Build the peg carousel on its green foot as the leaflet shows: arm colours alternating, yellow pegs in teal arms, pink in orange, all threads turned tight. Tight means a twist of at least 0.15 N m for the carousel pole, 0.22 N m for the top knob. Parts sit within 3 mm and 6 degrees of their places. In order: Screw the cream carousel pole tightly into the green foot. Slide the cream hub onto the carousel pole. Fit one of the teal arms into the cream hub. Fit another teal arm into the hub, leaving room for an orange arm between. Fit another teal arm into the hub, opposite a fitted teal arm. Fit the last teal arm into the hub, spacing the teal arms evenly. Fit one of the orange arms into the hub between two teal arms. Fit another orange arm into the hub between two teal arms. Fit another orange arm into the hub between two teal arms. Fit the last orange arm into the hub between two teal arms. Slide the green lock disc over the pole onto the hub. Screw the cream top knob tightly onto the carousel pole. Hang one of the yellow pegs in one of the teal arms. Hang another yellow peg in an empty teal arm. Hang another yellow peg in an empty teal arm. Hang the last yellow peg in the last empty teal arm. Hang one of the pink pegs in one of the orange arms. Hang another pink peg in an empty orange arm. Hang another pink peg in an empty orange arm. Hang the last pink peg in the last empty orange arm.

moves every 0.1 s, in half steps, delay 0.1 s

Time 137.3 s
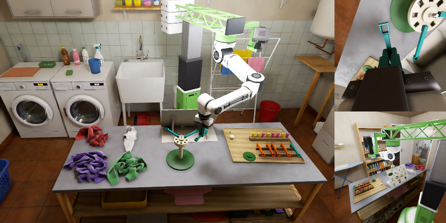C534 R551710495500600501424500565009e628639530

R374482480498518501500e379490478
R376490481498514501500e376496487
R383496481498512501500e375502496
R402502483e394504505
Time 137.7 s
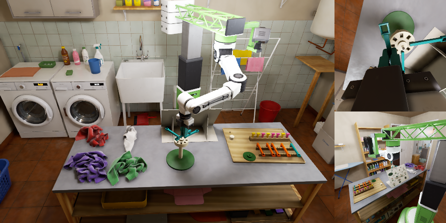C534 R524706491500600500433500574009e602638525

R427510488499504503500e418510507
R456526493e446518507
R477544495e466524507
R491546497
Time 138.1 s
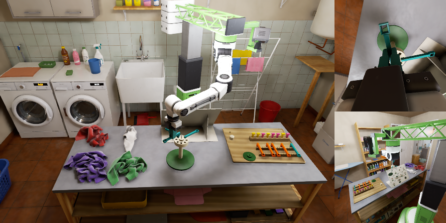C534 R510710489500600500435500576009e583640527

R498540501500500500500
R502522499
R502508499
hold
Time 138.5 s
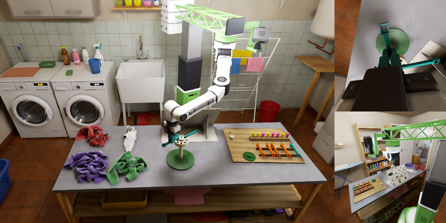C534 R509717488500600500435500576009e580644528

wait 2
R501500502
R501504502
R499508503
R499508503
R501508502
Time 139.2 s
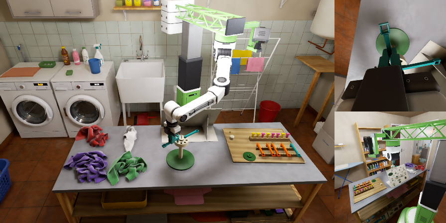C534 R509719489500600500435500576009e580645528

R500510500
R500510500
R500508500
R500508500
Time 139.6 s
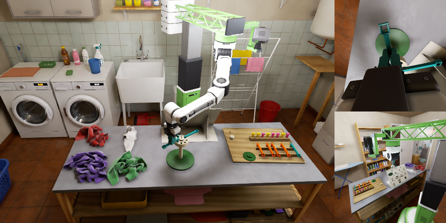C534 R509721489500600500435500576009e580646529

R500510500
R500510500
R500510500
R500508500
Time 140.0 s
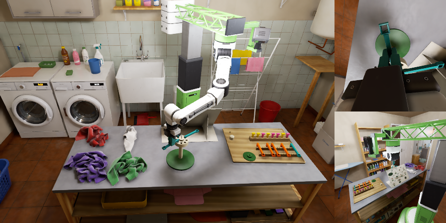C534 R509723488500600500435500576009e580647529

R500508500
R501508502
hold
hold
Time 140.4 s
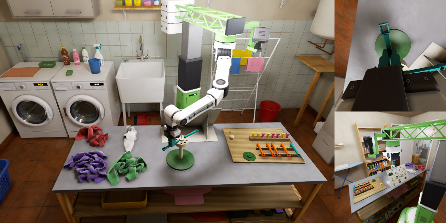C534 R510725489500600500435500576009e579649529

R498500501
hold
hold
hold
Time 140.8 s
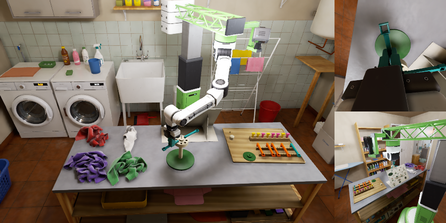C534 R509725489500600500435500576009e579649529

R500500500500500500515
hold
hold
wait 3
R500498500
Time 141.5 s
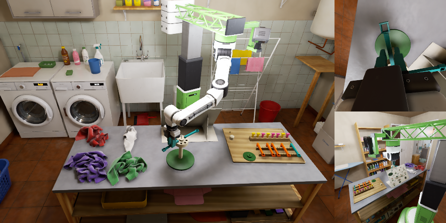C534 R509725489500600500435500576024e579649529

R500484500
R503468501
R511464503
R524472503e532478490
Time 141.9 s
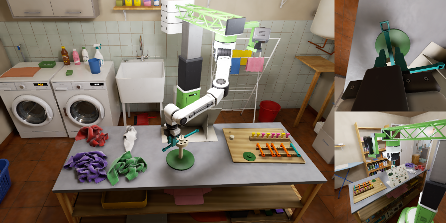C534 R510722489500600500435500576024e580647529

R551484507500498500500
R580496512500496500500
R604506517500492500500
R617514519502488499500e621502503
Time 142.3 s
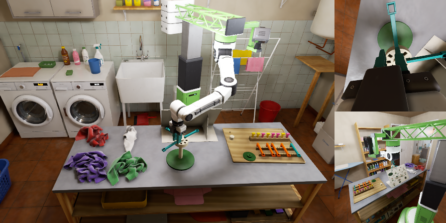C534 R520718490500600500434500575024e593644527

R624518521502486499500e621502511
R626518520502484499500e620504520
R626520520502484499500e614506528
R626520518500484500500e610506536
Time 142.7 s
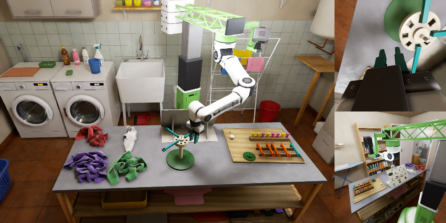C534 R546722494500600500426500568024e619645529

R624520519500484500500e606506543
R624520519502484499500e599504548
R624518519502484499500
R624520521499484498500
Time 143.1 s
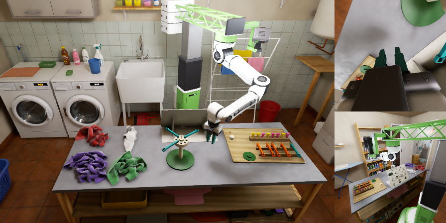C534 R573726498499600500419500558024e643646538

R624520521499484498500e586502565
R624520519502484499500e578498567
R626518518502484499500e573500571
R624520519500482500500e565502571
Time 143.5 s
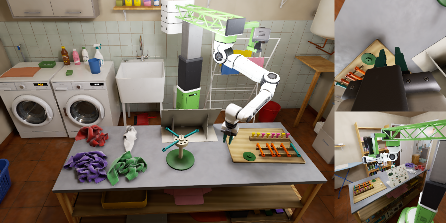C534 R600730503500600500412500548024e662647552

R624520521500482500500e559502573
R624518519500484500500e553500573
R624520521500484500500e546500571
R624520519499484498500
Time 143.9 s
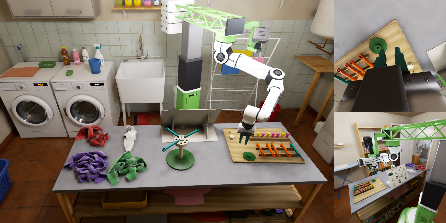C534 R627735507500600500407500537024e675648568

R626520518499484498500
R624520521500484500500
R624518521500484500500e521506552
R624518519500484500500e515504541
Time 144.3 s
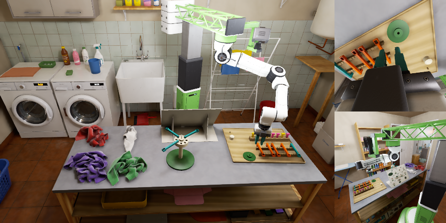C534 R655739511500600500403500525024e682650583

R624520519500484500500e510510532
R624520519500484500500
R624518519499484498500
R624520521499484498500
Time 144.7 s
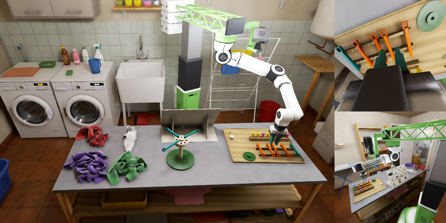C534 R681744515499600500401499513024e685652591

R624522519499484498500e494518500
R622522520499486498500e490518482
R608522516499492498500
R590524513500496500500
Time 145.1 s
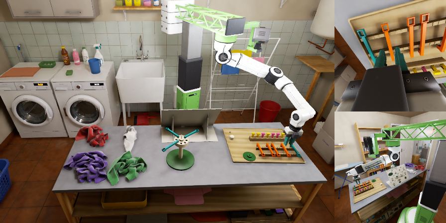C534 R708748520500600500400500502024e683656591

R559528508
R530526503
R511516501
R502506499
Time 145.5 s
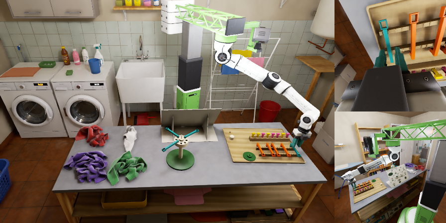C534 R722753522499600500400499500024e678662583

hold
R499500498
hold
hold
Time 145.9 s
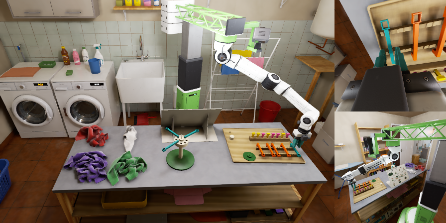C534 R723755522500600500400500500024e678663582

R500516500
R499532498
R497534497
R499522498499500498476
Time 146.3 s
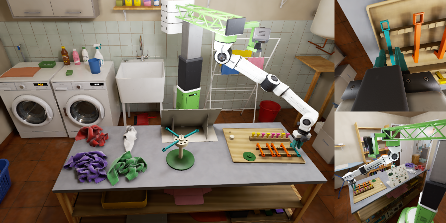C534 R723758522499600500400499500024e675665579

R500512500
R500506500
R500502500
hold
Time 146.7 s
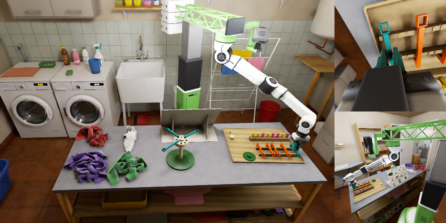C534 R723762521500600500400500500016e673667577

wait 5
R501500502
hold
hold
hold
R500478500
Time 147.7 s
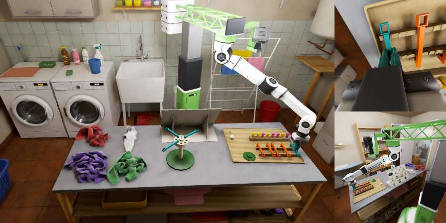C534 R723762522500600500400500500009e673667577

R500458500
R498446501
R493446498
R473452496e529462533
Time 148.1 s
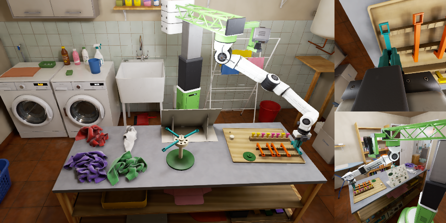C534 R723755522501600500400501500009e678663583

R446460490501498502500
R415466485501494502500
R391466481501490502500
R377468477500488500500e514468510
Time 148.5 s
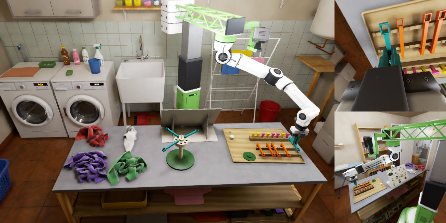C534 R712746519500600500400500498009e684655590

R372470476500486500500e508470498
R371472477501484502500e501476485
R371472477501484502500e496482476
R372472474501484502500e492482463
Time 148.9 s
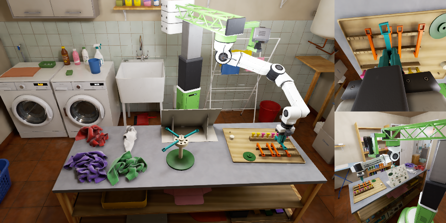C534 R685739515501600500401501488009e686649591

R372474474501484502500
R372472474501484502500
R372472476500484500500e478490444
R371474477500484500500e471490436
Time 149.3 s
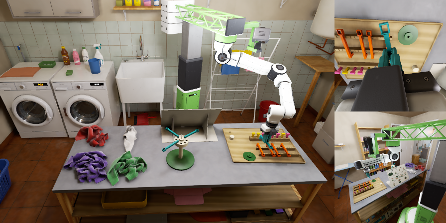C534 R658733509500600500403500476009e683646582

R371474477500484500500e466492433
R372472476501484502500e458496429
R374472475501484502500e454494429
R372472476500484500500
